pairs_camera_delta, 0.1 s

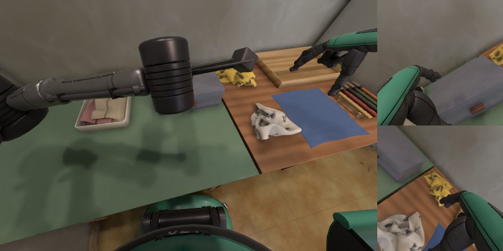R 350 -133 354, -2 53 85, -43 -77 47, 96, tips 15 -12 123, 24 106 124, 7 106 126, -10 40 66, -21 39 59. L -22 -117 350, 3 19 98, 22 96 -20, 96, tips 15 12 123, 24 -104 125, 6 -107 125, -10 -40 67, -21 -39 59. Base. Head -4 44. Camera 425, 2 -53 -84

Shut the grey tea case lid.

done
